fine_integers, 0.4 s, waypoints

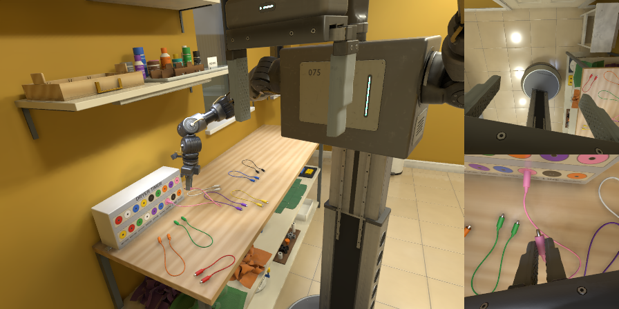R 208 -634 137, 11 -16 -98, -84 -54 -1, 11. L 574 127 641, 0 0 -100, 0 -100 0, 110. Base. Camera 819 290 717, -65 -66 -38, -69 72 -8
20785,-63353,13713,26748,-14542,2716,1134,57355,12717,64144,-31414,4,4,11000,0,0,0

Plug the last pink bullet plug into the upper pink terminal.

17939,-70556,15303,23980,-18301,2362,0,57344,12753,64143,-31411,6,-27,11000,4,0,3
